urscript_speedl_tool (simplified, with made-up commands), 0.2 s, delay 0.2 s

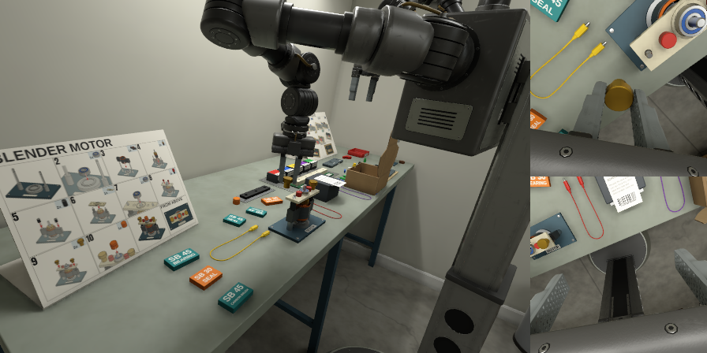R 343 30 1052, 0 100 0, 73 0 69, 110. L 94 259 764, 0 100 -1, 100 0 -1, 27. Base. Camera 447, 4 32 95, 99 -11 0

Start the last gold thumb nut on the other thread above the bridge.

right: speedl(in_tool([0.000, 0.000, 0.000, 0.00, 0.00, 0.00]), a=5)
right: rq_move(0)
left: speedl(in_tool([0.014, 0.015, 0.057, 0.00, -0.04, -0.07]), a=5)
left: rq_move(255)
set_base([0.000, 0.000, 0.00])
